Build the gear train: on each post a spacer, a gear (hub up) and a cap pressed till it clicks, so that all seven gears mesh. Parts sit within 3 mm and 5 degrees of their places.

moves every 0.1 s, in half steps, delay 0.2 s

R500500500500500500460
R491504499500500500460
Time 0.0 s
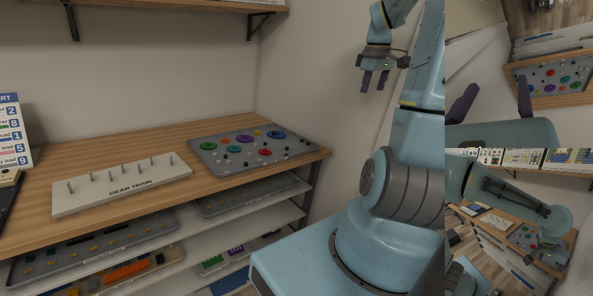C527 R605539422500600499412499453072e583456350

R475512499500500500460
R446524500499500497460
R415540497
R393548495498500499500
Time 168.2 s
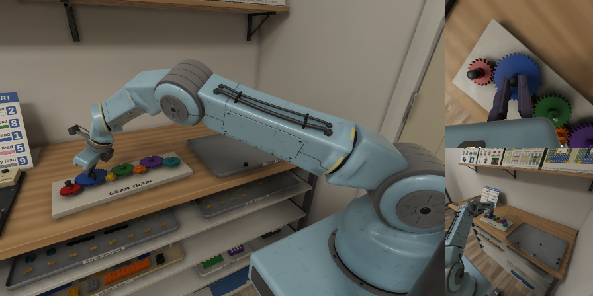C527 R394600401453588505510500600015e481525356

hold
hold
hold
hold
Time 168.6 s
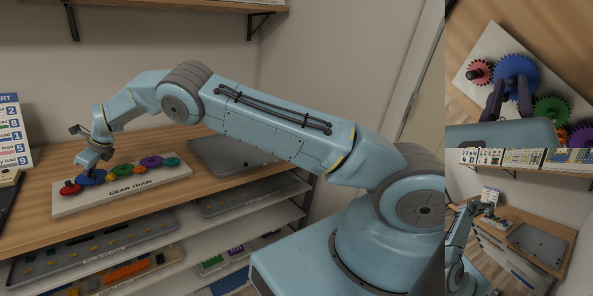C527 R394600402452588505510500599024e481525357

hold
R503484502
R510470504500502500500
R531464514501506498500
R556470527499510497500
R583480544499514497500
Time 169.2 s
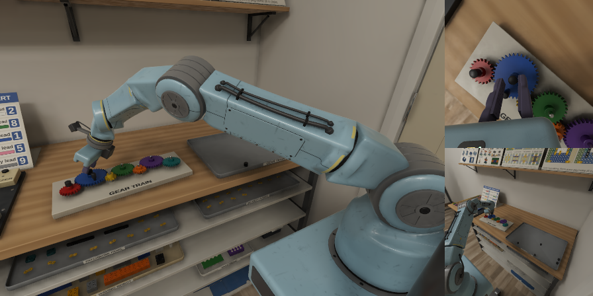C527 R395595403452588505511500599024e483520356

R604494552500516496500
R612500555499518494500
R612500555498520496500
R613500557498520496500
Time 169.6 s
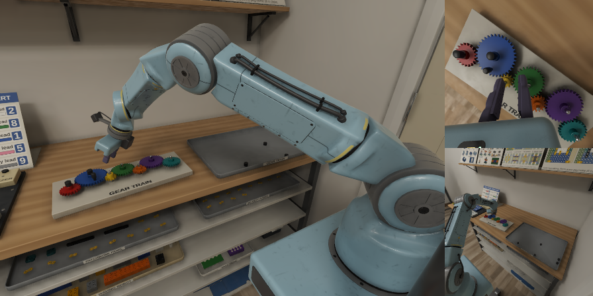C527 R414592412455589510522500598024e491505359

R613500557499518494500
R614500556499518494500
R614502556499520494500
R615502557498520496500
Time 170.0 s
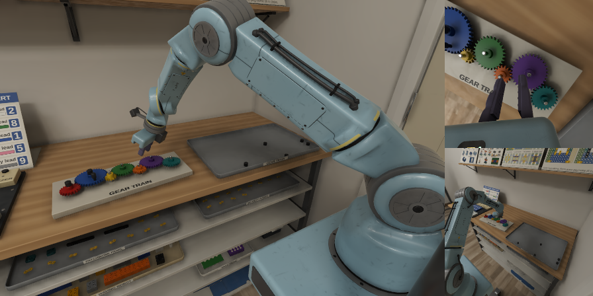C527 R439592424460590515535500594024e501496366

R614502556498520496500
R615500557498520496500e551478539
R615500557498518496500e550482540
R614500556498518496500e545486537
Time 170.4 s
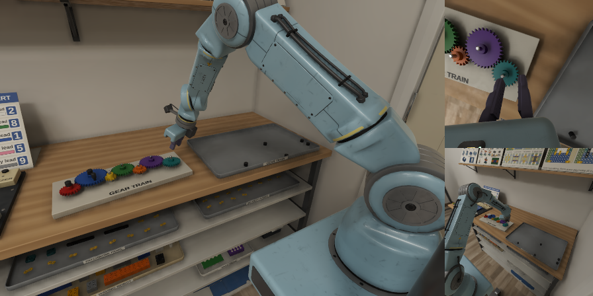C527 R464592437465592520549500587024e511490374

R612500555498520496500e542490535
R612500555498520496500e543494533
R615500557496520495500e544498536
R614500556496518495500e542502535
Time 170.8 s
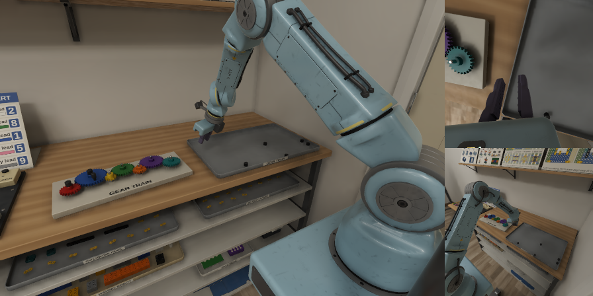C527 R488592449470593523561500579024e521487381

R612502555498518496500
R615502554498520496500
R614500556498520496500
R612500555497518498500
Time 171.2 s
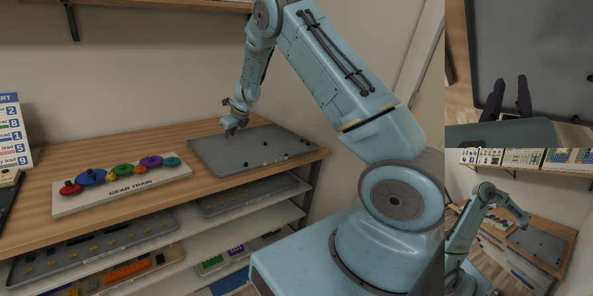C527 R513592461476594524572500570024e531488389

R614502556497518498500
R605508550497518498500
R592516545499516497500
R566536531499510497500
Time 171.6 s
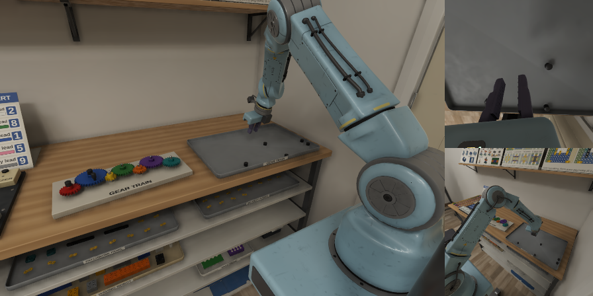C527 R537592472481595525581500559024e539493398

R538550519498506499500
R516544508
R505530503
R498514499
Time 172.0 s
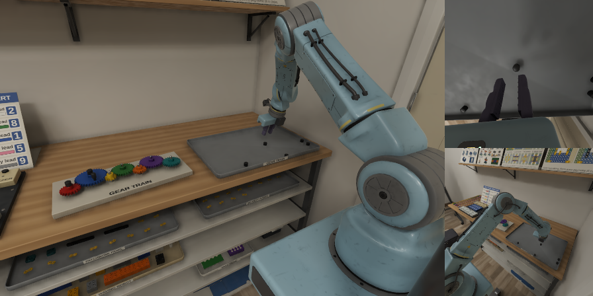C527 R550601478484596525585500553024e544500405

hold
R500500500
hold
hold
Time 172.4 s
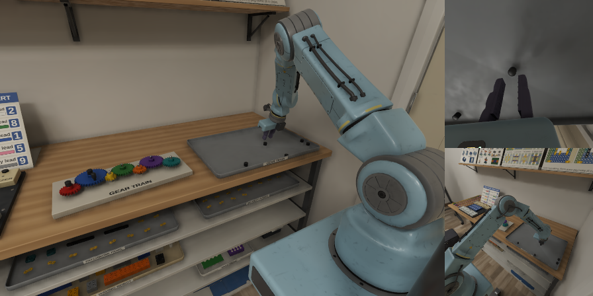C527 R550603479484596525585500553024e544501406

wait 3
R497508501
R493516503
R491526506
R491532504
R493528500
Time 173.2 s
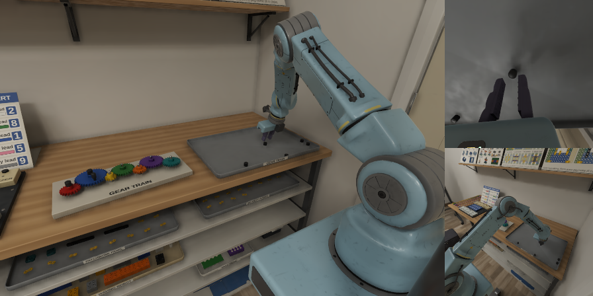C527 R549606479484596525585500553024e543503407

R496518500
hold
hold
hold
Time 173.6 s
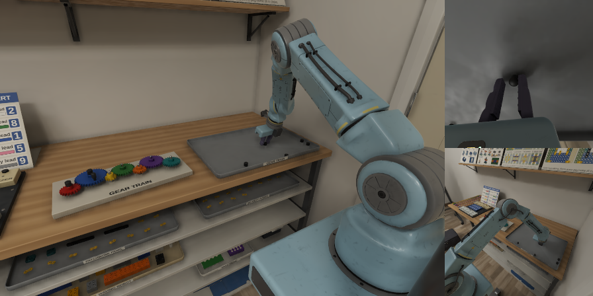C527 R548611479484596525585500553024e543506409

R500500500500500500476
hold
hold
hold
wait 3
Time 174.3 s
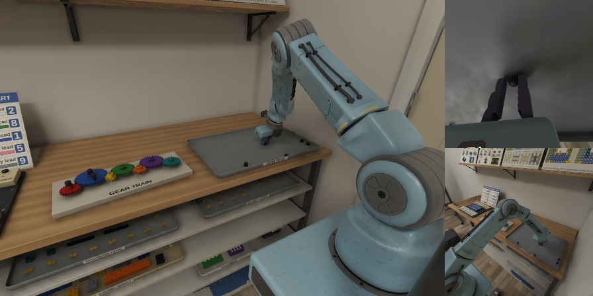C527 R548611479484596525585500553015e543506409

hold
hold
hold
R500484500
R500464500
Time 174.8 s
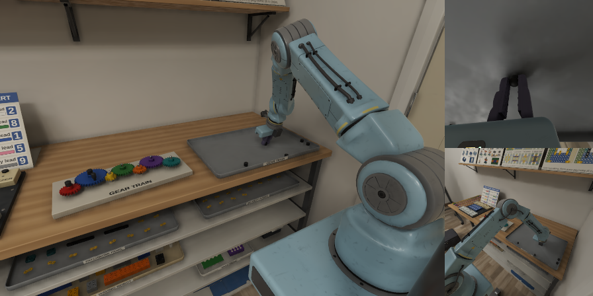C527 R548611479484596525585500553015e543506409

R495436497
R488418493500498500500
R464426478500492500500
R439450465500488500500
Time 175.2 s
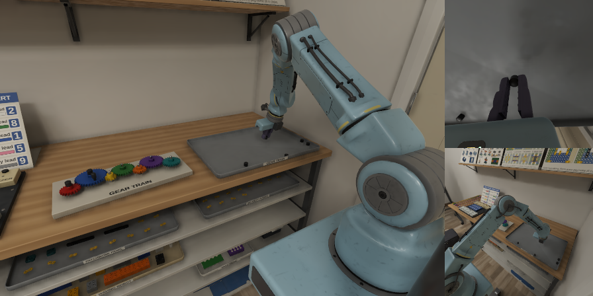C527 R547598479484595525584500554015e541498403

R414474452500482500500
R397492442500478500500
R389500436500478500500
R391502437498478499500
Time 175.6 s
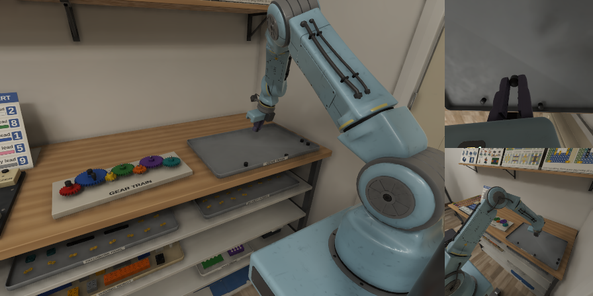C527 R529591469481595523577500564015e534490394

R392500439498478499500
R391500437500478500500
R391500437500478500500
R391500437500476500500
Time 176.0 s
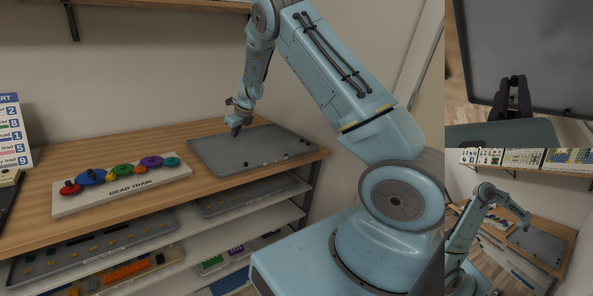C527 R506591455478596519565500576015e524488384

R389500436500476500500
R392500439500478500500e463502465
R389500436499478502500e461506464
R391500437499478502500e458512462
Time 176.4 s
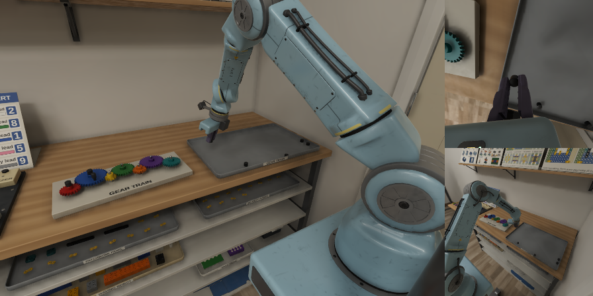C527 R482591441475596515551500586015e514488375

R391500437500478500500
R391500437500476500500
R391500437500476500500
R393500437500478500500
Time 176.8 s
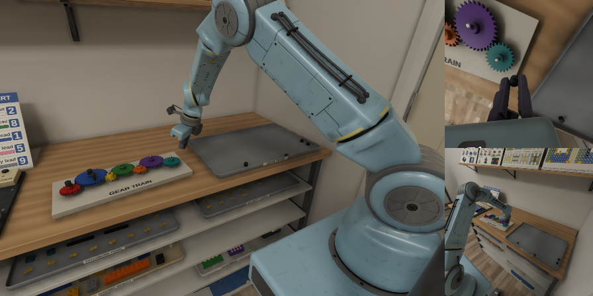C527 R458591428473596510535500593015e505492367

R392500436500478500500
R391500437502478501500
R392500439501478503500
R397500439499478502500
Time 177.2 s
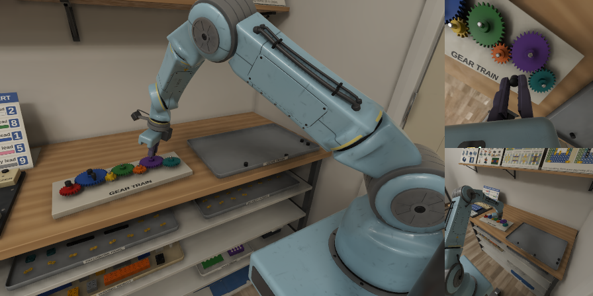C527 R435591414471596506520500598015e495499359

R417506451500482500500
R432512461500486500500
R458516477500492500500
R480516487500496500500
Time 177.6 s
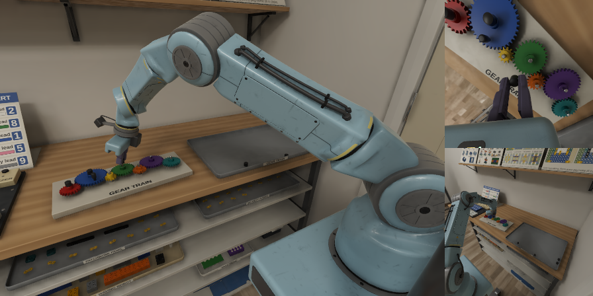C527 R416593403471596502506500600015e487509355

R493512496
hold
hold
hold
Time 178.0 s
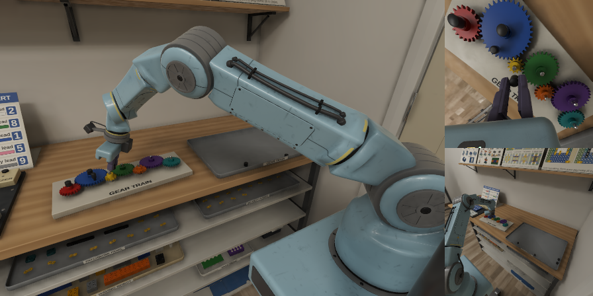C527 R413595401471596501504500600015e486512354

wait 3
R492500502
R482502503
R480504502
R483504501
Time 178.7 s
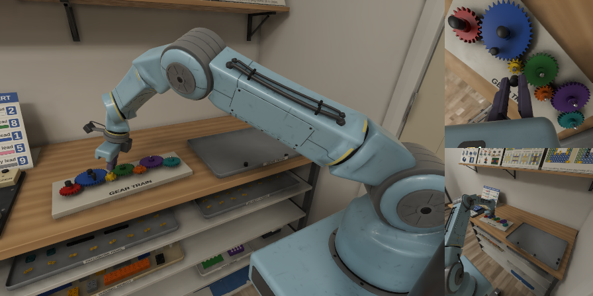C527 R411595402471596501504500600015e485513355

R490508501
R497514501
R500518500
R500520500
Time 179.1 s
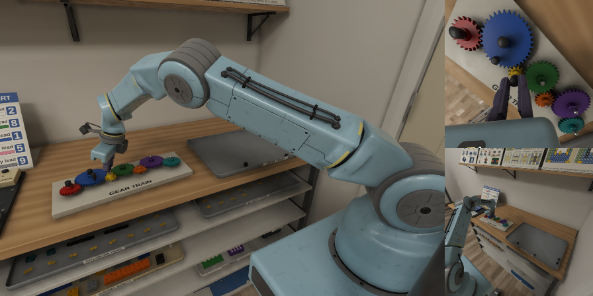C527 R409597402471596501504500600015e484517355

R499520502
R499518502
hold
R499514502500500500500
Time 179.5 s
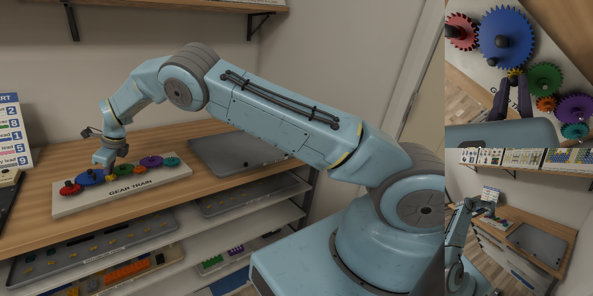C527 R409600402470595501504500600015e483518356

hold
hold
R499504502
R499494502
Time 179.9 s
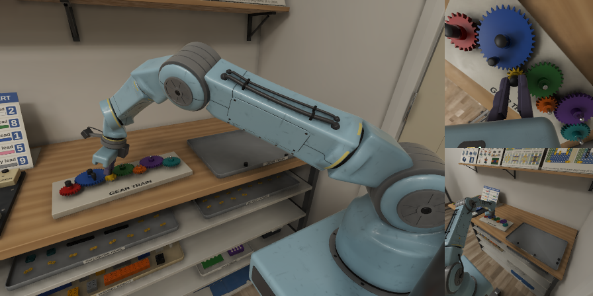C527 R409600402470595501504500600015e484518356

R499490502
hold
hold
R500494504502500501510
R500498504502500501509
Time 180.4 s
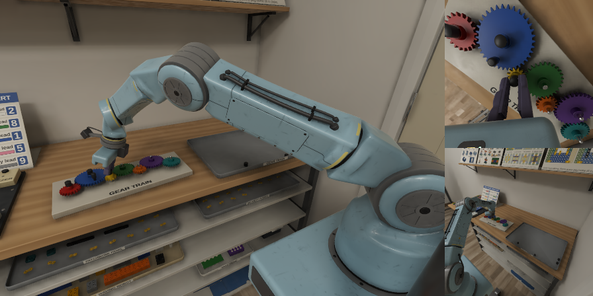C527 R409600402471596501504500600015e483518356

hold
hold
R500500504500500500500
R501500503
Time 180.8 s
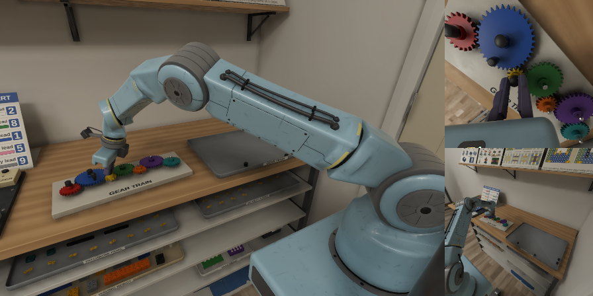C527 R409600402470596501504500600017e483518356

hold
hold
hold
R502484501
R510470504
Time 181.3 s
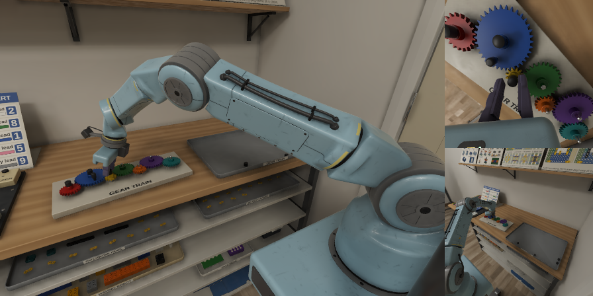C527 R409600402471596501504500600024e484518356

R534464509
R560470518499502497500
R587480527
R608494534499502497500
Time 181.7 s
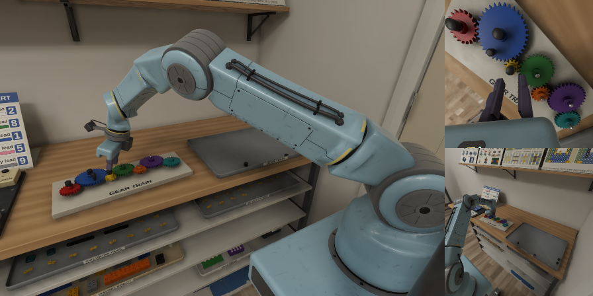C527 R416593404471596501504500600024e487509356

R619500536499504497500
R619502536500504496500
R619502536
R621500537499502497500
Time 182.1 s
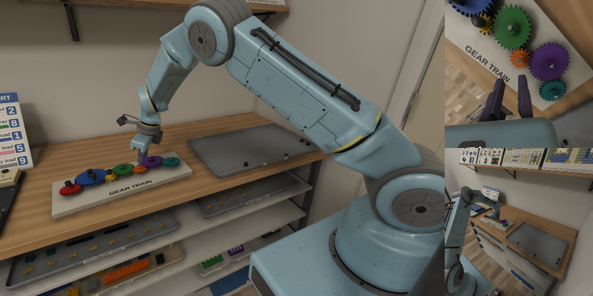C527 R440592412473596502507500600024e498495360

R619500536498504496500
R619502536499504494500
R621502537500504496500
R619500536500504496500
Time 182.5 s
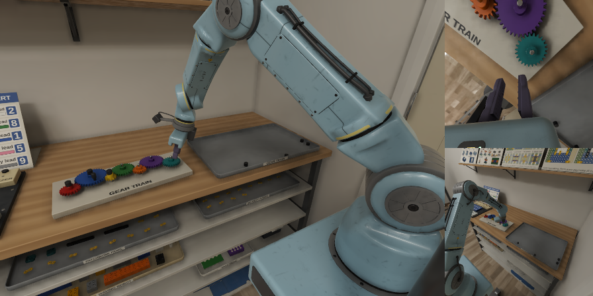C527 R467592420475597502509500600024e511486368

R619500536e564476537
R619500536499502497500e566480538
R621500537498504496500e562484536
R619500536499504494500
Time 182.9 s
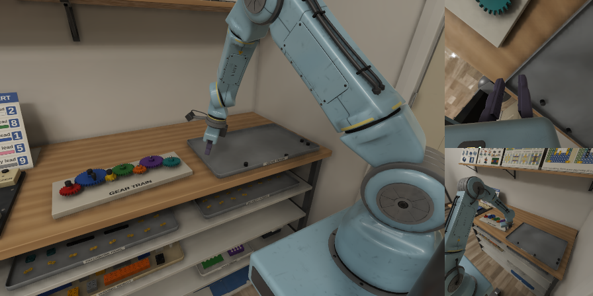C527 R493592427477597503511500599024e524481376

R610508535
R597516529499502497500
R569534521
R539550512501502498500
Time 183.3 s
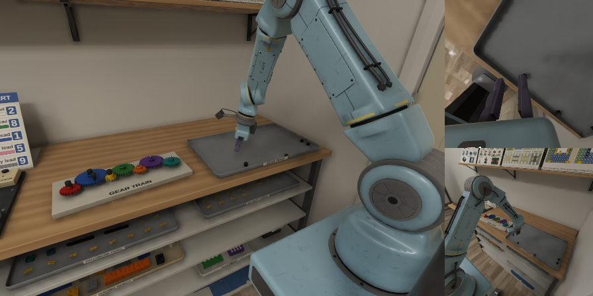C527 R517594435480598503513500599024e536480383

R517548506
R504530500
R501514498
hold
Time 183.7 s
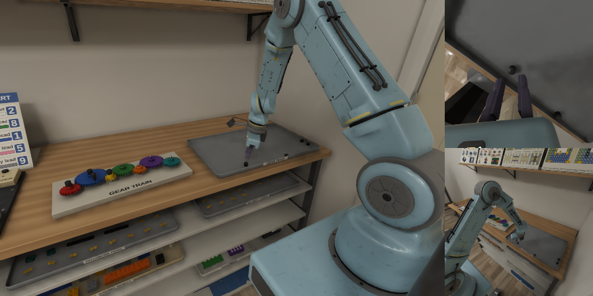C527 R522603436480598503514500599024e538484390

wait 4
R496508500
R494518499
R493528496
R494530494
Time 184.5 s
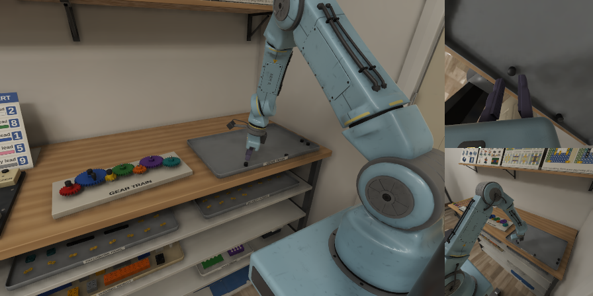C527 R522605436480598503514500599024e538486391

R498524496
R499518497
hold
hold
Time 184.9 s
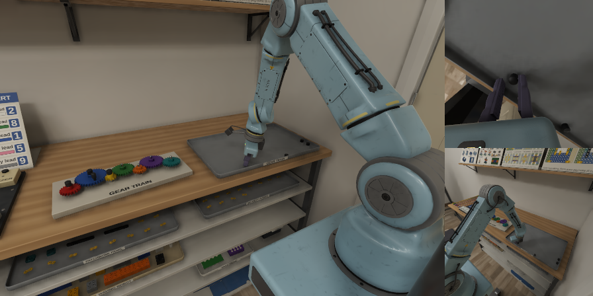C527 R521610435480598503514500599024e538489394

hold
R500500500500500500476
hold
hold
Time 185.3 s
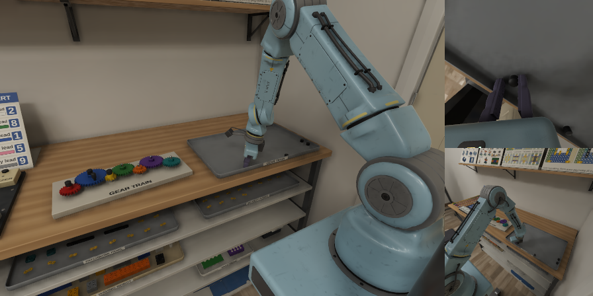C527 R521611435480598503514500599024e538489394

hold
hold
hold
hold
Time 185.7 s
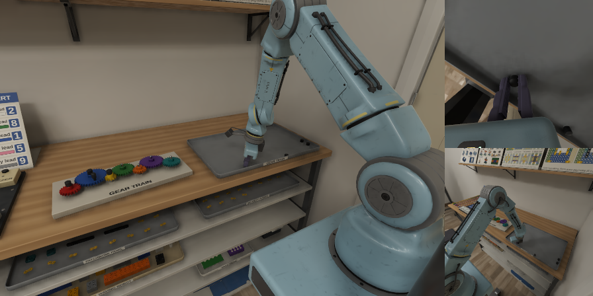C527 R521611435480598503514500599014e538489394

hold
R500484500
R500464500
R497436498
R486422496
R460430489
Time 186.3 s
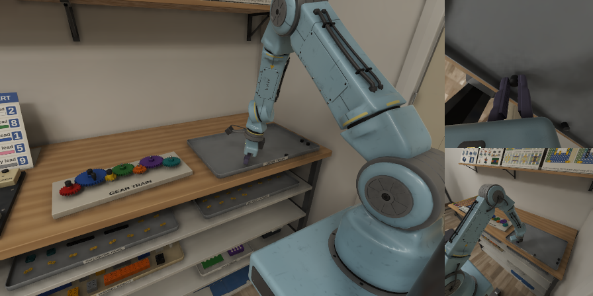C527 R521605435480598503514500599014e537484389

R432450484
R405476479498498499500
R386494475
R380506473
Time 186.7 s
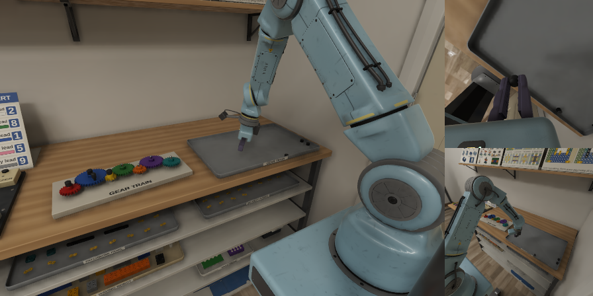C527 R510592432480598503514500599014e530480378

R376506473
R379504472502498501500
R379504472
R377504471
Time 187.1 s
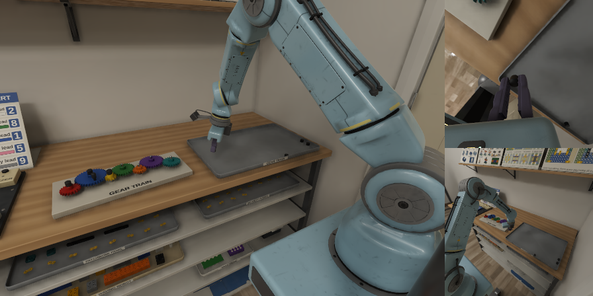C527 R484593427481598502513500599014e515485371

R377504471
R379504472500498500500
R382504474
R382504474
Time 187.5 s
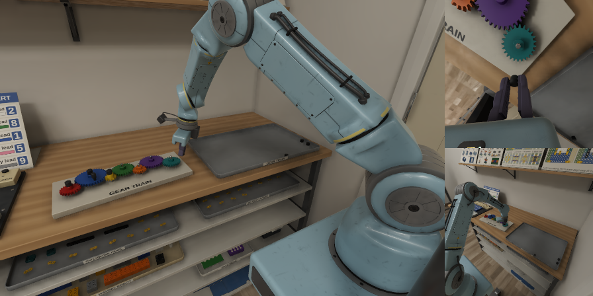C527 R457594420481598502512500599014e501495364

R387504473501498503500
R406502477
R424502482
R446502488
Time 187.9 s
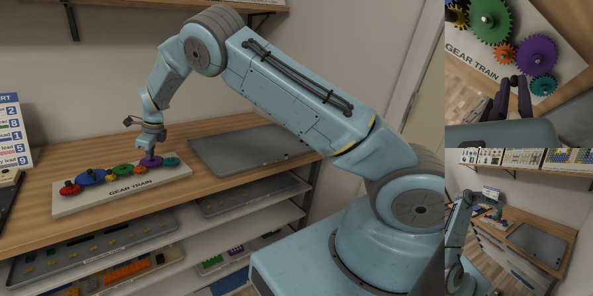C527 R432594415480598502511500599014e490507360

R468502495
R487500499500500500500
hold
hold
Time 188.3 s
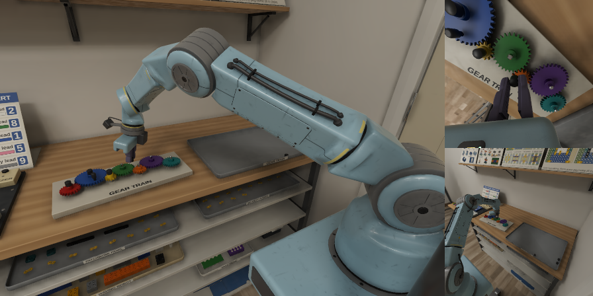C527 R422595412480598502511500599014e487513359

hold
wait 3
R493502500
R483504501
R472506504
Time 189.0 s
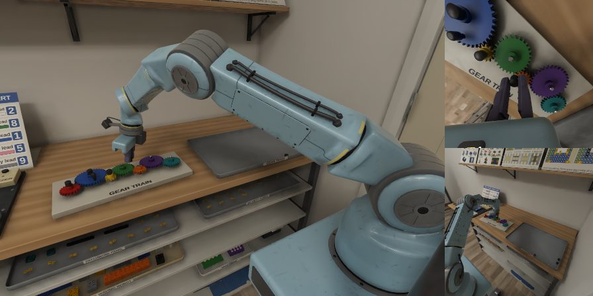C527 R421595412480598502511500599014e487514359

R466506505
R472504504
R483504501
R493508500
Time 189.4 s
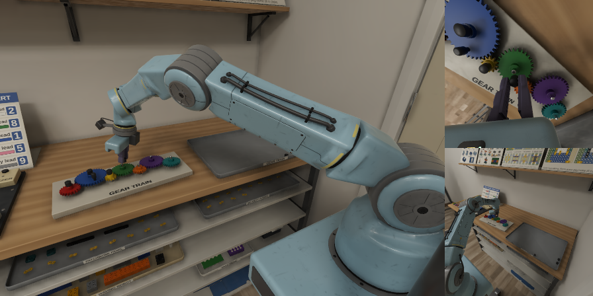C527 R415596413480598502511500599014e484521361

R497514501
R500518500
R500520500
R500520500
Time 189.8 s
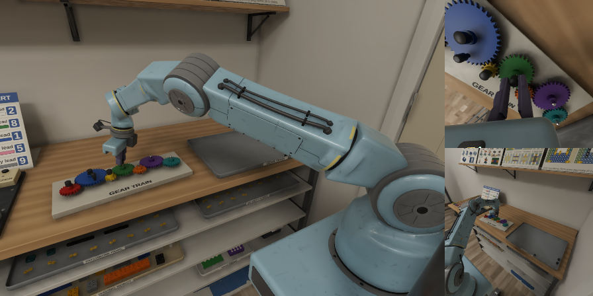C527 R414598413480598502511500599014e484523362

R500518500
R499516502
hold
hold
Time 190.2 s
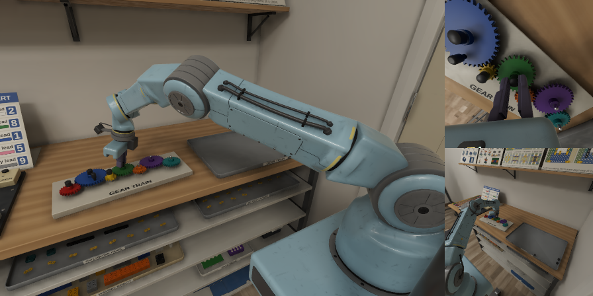C527 R414600413480598502511500599014e484524362

R499504502
R499494502
R499492502
hold
R499490502
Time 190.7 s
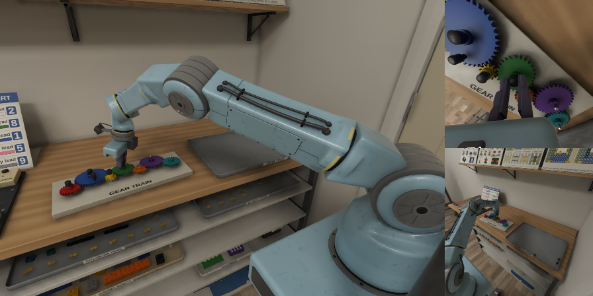C527 R414600413481598502511500599014e484524362

hold
R499492502500500500510
R501494503500500500509
R501502503
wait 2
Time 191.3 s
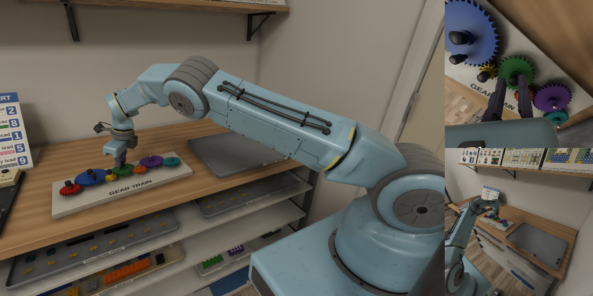C527 R414599414481598502511500599024e484524362

hold
hold
hold
R504484500
R511468505
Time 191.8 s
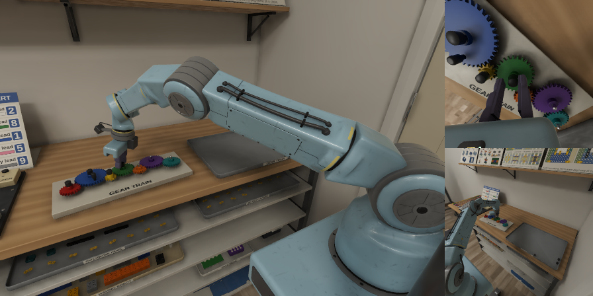C527 R414600414481598502511500599024e484524362

R535464512500496500500
R561472523501494498500
R590482534499492497500
R609494541500490496500
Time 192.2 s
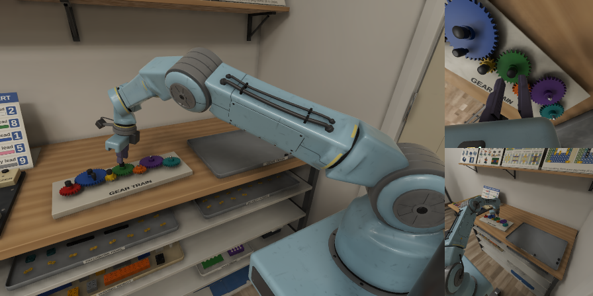C527 R422593416481598502508500600024e487515362

R617500546500490496500
R618500544499488494500
R621500548499488494500
R617500546500490496500
